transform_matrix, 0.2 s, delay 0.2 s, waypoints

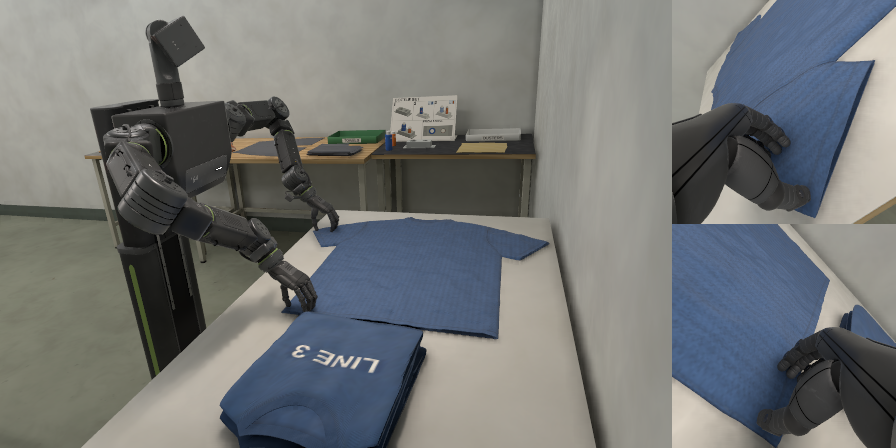R 439 -158 16, 0 0 -100, 100 0 0, 44, tips 13 11 104, 18 67 105, 3 68 105, -10 68 102, -23 70 92. L 313 344 14, 0 0 -100, -100 -1 0, 44, tips 12 -11 105, 18 -67 105, 3 -68 106, -10 -68 102, -23 -69 92. Base. Camera 900 -1058 583, -34 88 -34, 94 33 -8
right matrix: 0.000 1.000 0.003 0.439 1.000 0.000 0.003 -0.158 0.003 0.003 -1.000 0.016; gripper: 0.044; thumb: 0.013 0.011 0.104; index: 0.018 0.067 0.105; middle: 0.003 0.068 0.105; ring: -0.010 0.068 0.102; little: -0.023 0.070 0.092
left matrix: 0.008 -1.000 0.005 0.313 -1.000 -0.008 0.003 0.344 -0.003 -0.005 -1.000 0.014; gripper: 0.044; thumb: 0.012 -0.011 0.105; index: 0.018 -0.067 0.105; middle: 0.003 -0.068 0.106; ring: -0.010 -0.068 0.102; little: -0.023 -0.069 0.092
base: 0.000 0.000 0.000

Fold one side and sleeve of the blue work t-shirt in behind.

right matrix: 0.000 1.000 -0.002 0.439 1.000 0.000 -0.001 -0.159 -0.001 -0.002 -1.000 0.013; middle: 0.003 0.067 0.105
left matrix: 0.000 -1.000 0.000 0.313 -1.000 0.000 0.000 0.344 0.000 0.000 -1.000 0.012; gripper: 0.043; index: 0.018 -0.068 0.106; middle: 0.003 -0.068 0.105; ring: -0.010 -0.069 0.102; little: -0.023 -0.070 0.092
base: 0.000 -0.001 -0.001
